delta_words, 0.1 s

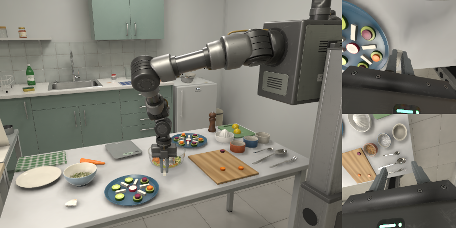R 590 293 1500, 0 100 0, 93 0 36, 60. L -35 588 1068, 0 100 0, 100 0 5, 12. Base. Camera 665, 0 29 96, 100 1 0

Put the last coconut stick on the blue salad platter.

R right 0 L left 46 down 4 near 29 cw 4 close 3 B500500500
